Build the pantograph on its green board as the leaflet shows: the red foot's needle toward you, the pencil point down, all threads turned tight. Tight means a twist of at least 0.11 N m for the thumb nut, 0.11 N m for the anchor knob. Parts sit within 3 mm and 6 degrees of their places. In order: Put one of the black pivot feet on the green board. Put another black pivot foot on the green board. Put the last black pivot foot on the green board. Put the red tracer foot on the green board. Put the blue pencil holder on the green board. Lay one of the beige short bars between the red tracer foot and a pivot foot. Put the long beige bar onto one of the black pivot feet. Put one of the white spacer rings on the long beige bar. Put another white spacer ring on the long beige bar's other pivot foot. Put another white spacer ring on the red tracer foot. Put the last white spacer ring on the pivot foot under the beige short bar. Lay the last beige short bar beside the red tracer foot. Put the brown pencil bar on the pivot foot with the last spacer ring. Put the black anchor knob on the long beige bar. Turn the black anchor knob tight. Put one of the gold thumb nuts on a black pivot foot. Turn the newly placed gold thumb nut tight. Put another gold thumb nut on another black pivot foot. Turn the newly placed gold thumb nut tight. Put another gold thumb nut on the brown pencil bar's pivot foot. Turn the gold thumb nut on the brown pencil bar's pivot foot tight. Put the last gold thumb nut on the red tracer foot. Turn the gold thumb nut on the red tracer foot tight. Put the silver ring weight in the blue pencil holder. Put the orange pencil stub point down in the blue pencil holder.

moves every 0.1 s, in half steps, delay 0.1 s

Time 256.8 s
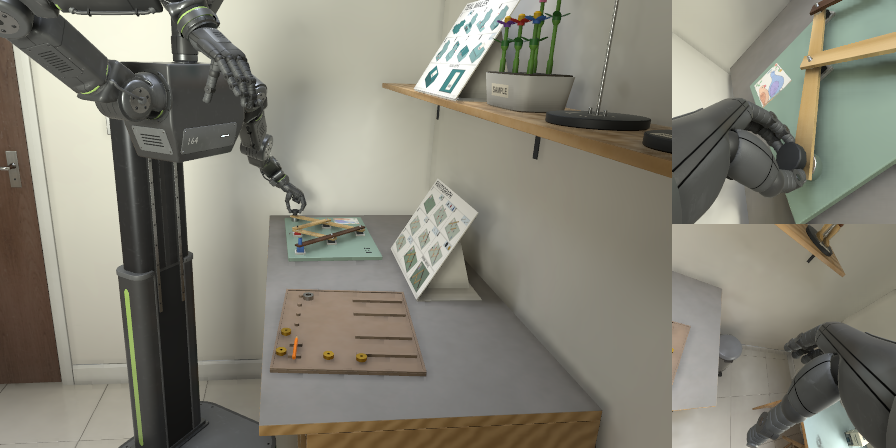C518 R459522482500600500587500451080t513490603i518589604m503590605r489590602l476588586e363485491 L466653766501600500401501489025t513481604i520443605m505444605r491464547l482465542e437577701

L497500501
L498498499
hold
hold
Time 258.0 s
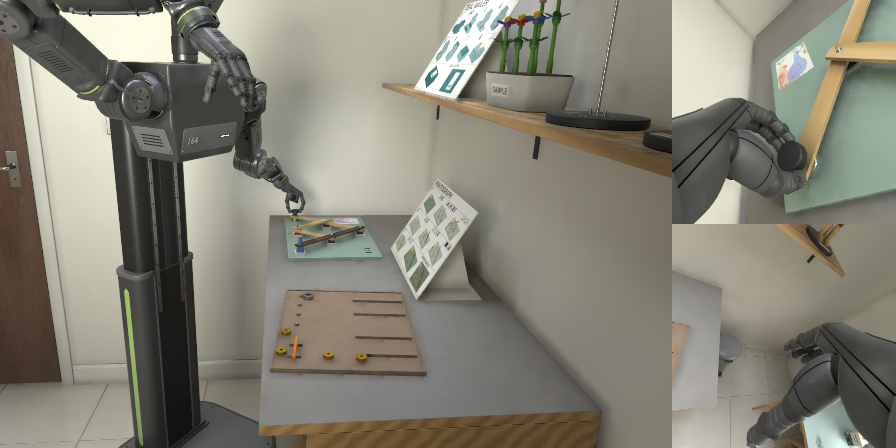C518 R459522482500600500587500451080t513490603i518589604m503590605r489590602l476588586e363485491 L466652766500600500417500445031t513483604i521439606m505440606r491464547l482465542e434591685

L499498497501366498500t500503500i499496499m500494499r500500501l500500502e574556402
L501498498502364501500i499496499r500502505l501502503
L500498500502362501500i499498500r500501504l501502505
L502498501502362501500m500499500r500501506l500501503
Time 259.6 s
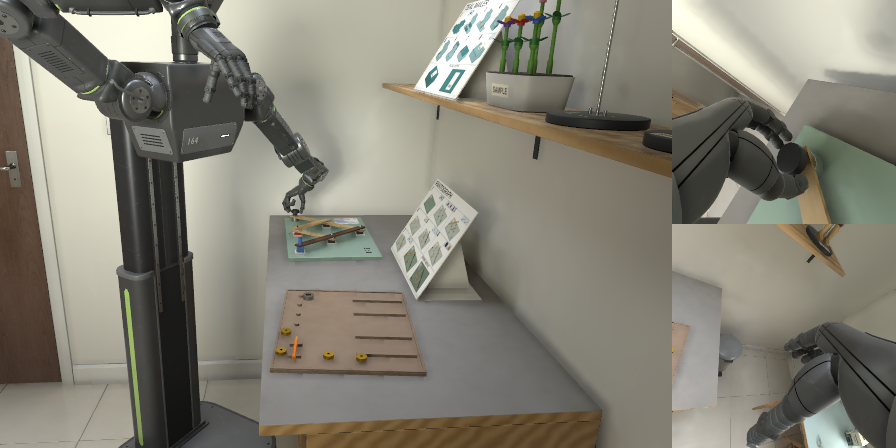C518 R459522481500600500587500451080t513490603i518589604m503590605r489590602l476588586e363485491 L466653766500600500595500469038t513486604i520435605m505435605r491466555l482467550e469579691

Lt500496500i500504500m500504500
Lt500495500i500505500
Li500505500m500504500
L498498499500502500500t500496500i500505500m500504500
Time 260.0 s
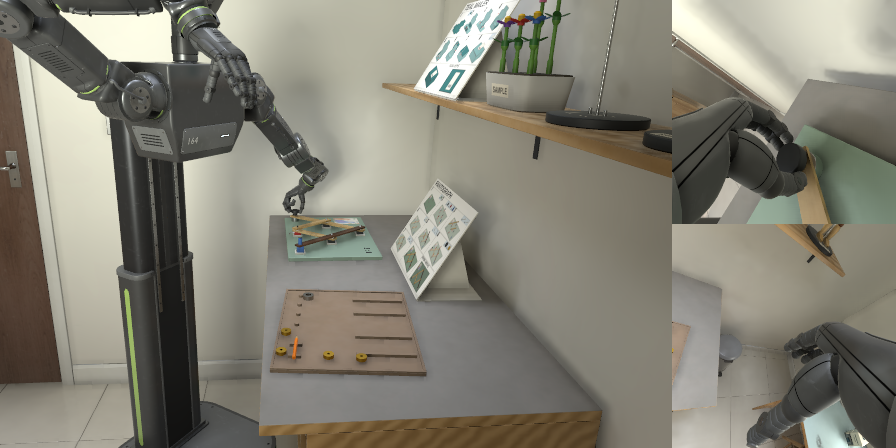C518 R459522482500600500587500451080t513490603i518589604m503590605r489590602l476588586e363485491 L466653766500600500595500469031t513483604i520440605m505439605r491466555l482467550e469579691

Lt500501500i500505500m500504500
Li500505500m500504500
Li500499500m500504500
L500500500500506500500i500499500m500505500
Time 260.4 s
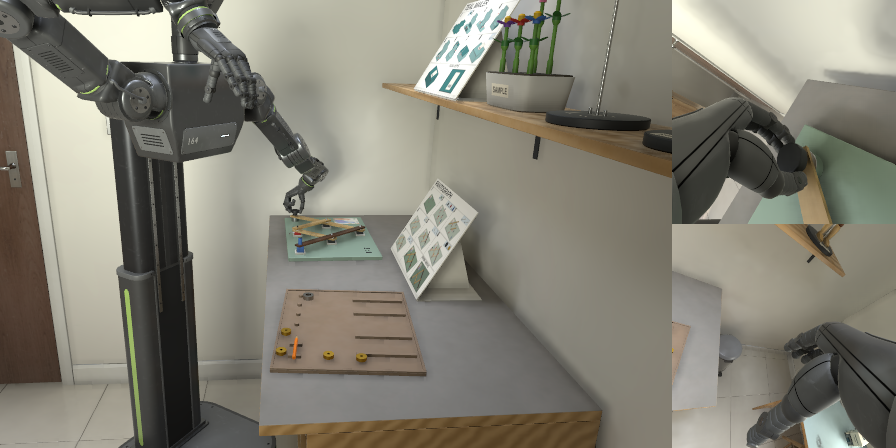C518 R459522482500600500587500451080t513490603i518589604m503590605r489590602l476588586e363485491 L466653766500600500595500468028t513484604i520443606m505443605r491466555l482467550e469579691

L500500500500530500500t500495499i500503499m500501499
L500500500500558500500t500490498i500507498m500503498r500500498l501500499
L498500499500586500500t501485497i499509498m500505497l501500498
L498498499502604501500t501485497m500507498r500500497
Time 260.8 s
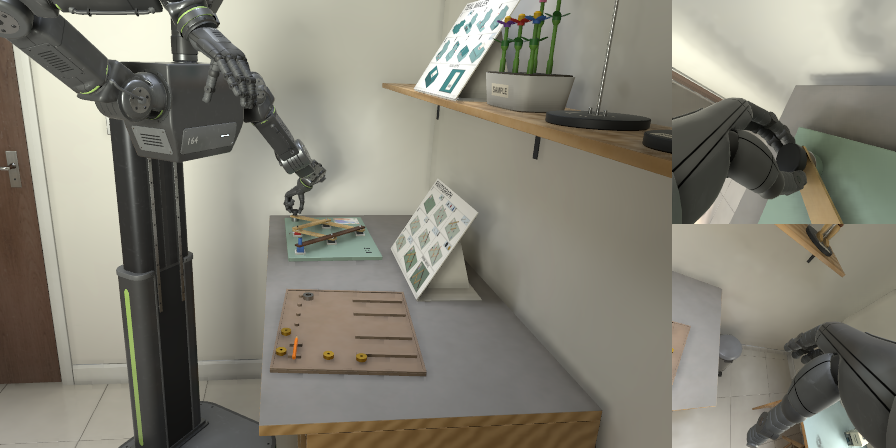C518 R459522482500600500587500451080t513490603i518589604m503590605r489590602l476588586e363485491 L466653766500600499585500448026t513482604i520443605m505444605r491466555l482467549e471583685

L498498499503614499500l501500498
L498500499503616499500t500487497i499509498r500500498l500500498
L496500500503616499500r500500498l500500498
L496500500501616498500r500500498l500500498
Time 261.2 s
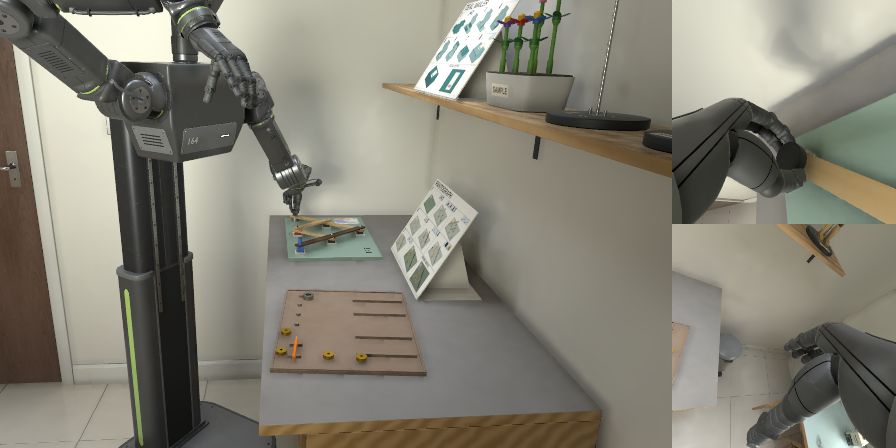C518 R459522482500600500587500451080t513490603i518589604m503590605r489590602l476588586e363485491 L466653766500600500533500406025t514481604i520443605m505443605r492466552l482467547e468593671

L496500500501618498500
L496500500501618498500r500500498l500499498
L496500500499618497500e385490553
L497500498499616497500
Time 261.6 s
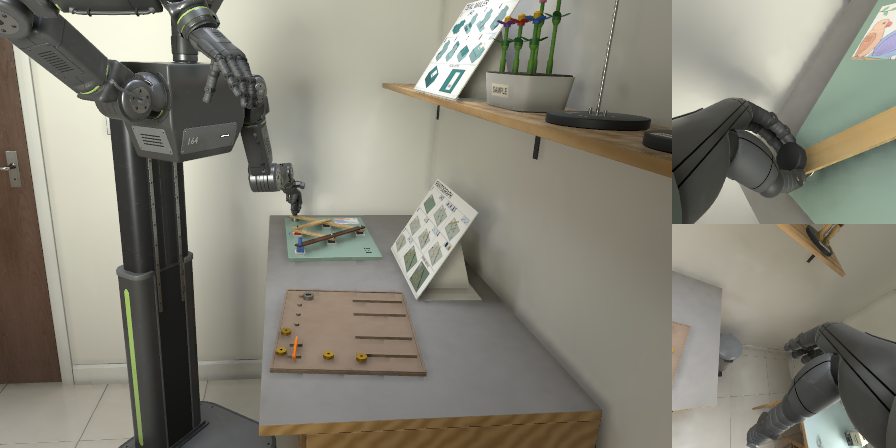C518 R459522482500600500587500451080t513490603i518589604m503590605r489590602l476588586e363485491 L466653766499600501462500407025t513481604i521443606m505443605r492466550l482466544e448598672

L497500498499616497500r500499498l500499499
L497500498499614497500
L496500500498604499500
L495500501497590501500
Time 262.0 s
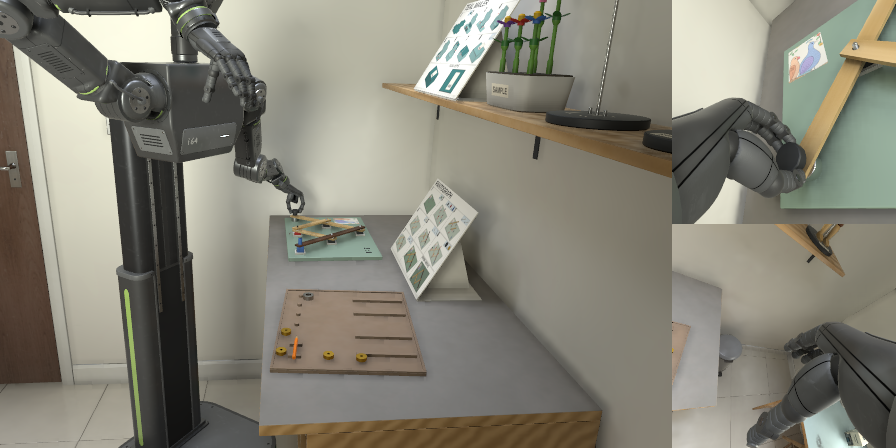C518 R459522482500600500587500451080t513490603i518589604m503590605r489590602l476588586e363485491 L466653766500600501411501454025t513481604i521443606m505443605r492465548l482465543e434592685

L496500500497564501500
L497500498497536501500
hold
hold
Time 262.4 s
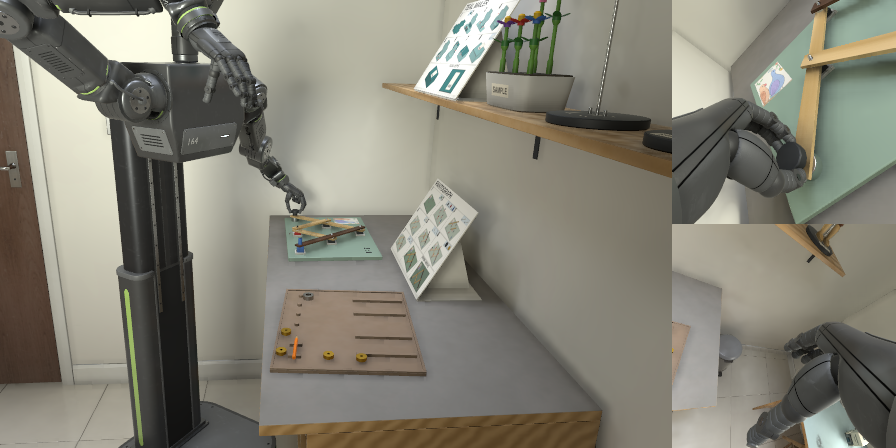C518 R459522482500600500587500451080t513490603i518589604m503590605r489590602l476588586e363485491 L466653766500600500401500489025t514481604i521443606m505443605r492465548l482465543e437578700

hold
L498498499500500500500
hold
hold
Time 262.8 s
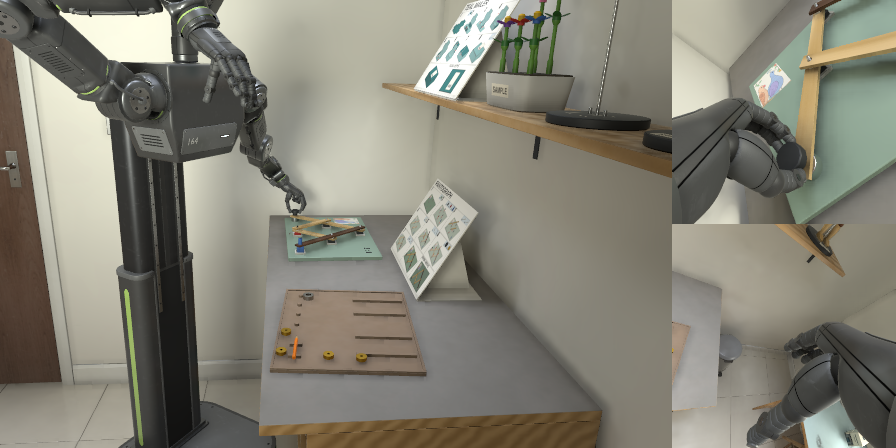C518 R459522482500600500587500451080t513490603i518589604m503590605r489590602l476588586e363485491 L466653766500600500401500490025t514481604i521443606m505443605r492465548l482465543e437577701

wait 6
Lt500492498i498506498m500504498r500499500
L497500498500494500500t500498500i500502500m500501500r500499500
L494498499500470500500t500501500i500499500m500499500r500501500
L496496500500442500500t500501500i500499500m500499500r500501500
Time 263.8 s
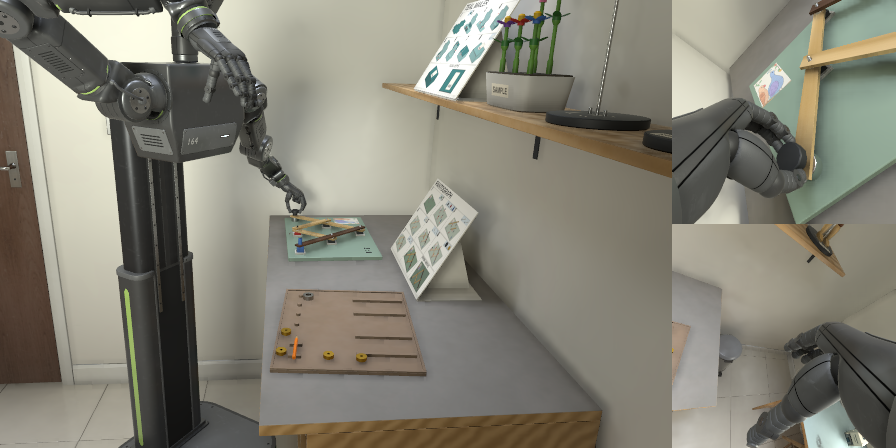C518 R459522482500600500587500451080t513490603i518589604m503590605r489590602l476588586e363485491 L466653766500600500401500489026t514481604i520443606m505443605r492465548l482465543e437577700

L497496498501410498500t500502500i500499500m500499500
L498496496501386498500t500503500i500499500m500498500e499586388
L499498497501372498500t500505500i499494499m500494499r500500501l500500501
L499498497501366498500t499503500i499494499m500494499r500502502l500501503e572558403
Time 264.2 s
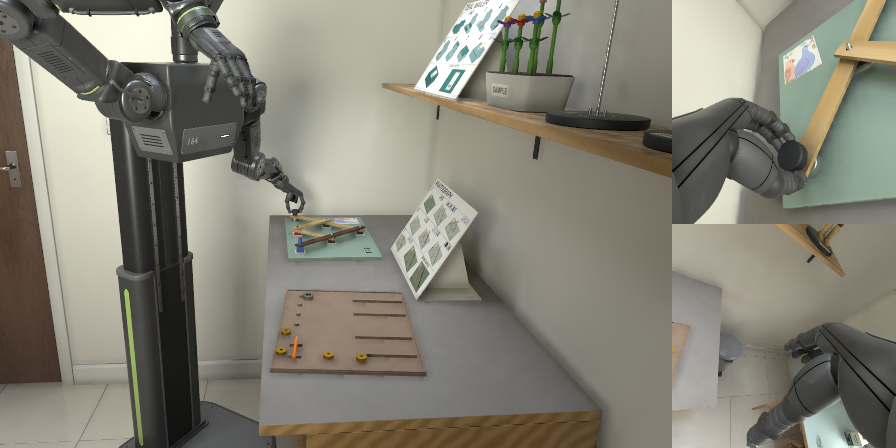C518 R459522482500600500587500451080t513490603i518589604m503590605r489590602l476588586e363485491 L466652766500600500417500444031t514483604i521439606m505440606r492466548l482465543e433591685

L500498500502364501500m500496500r500501505
L502500501502364501500i499499500r500500504l501501504
L502498501502362501500r500500503
L502498501501364503500i500501500m500501500r500500502l500501503
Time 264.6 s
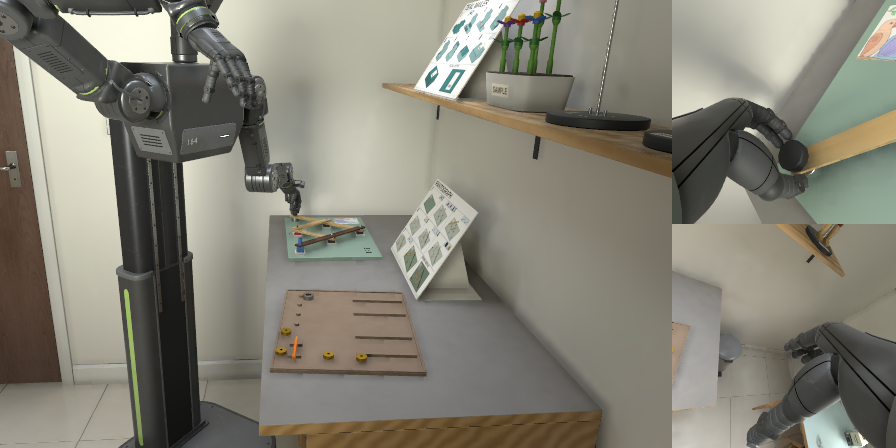C518 R459522481500600500587500451080t513490603i518589604m503590605r489590602l476588586e363485491 L465652766501600500485500401039t513486604i520434605m505434605r492467552l482466546e449599671

L500498500501364503500i500501500r500500502l500501502
L500498500500364504500
L500500500498372503500
L501500503498382503500r500499501
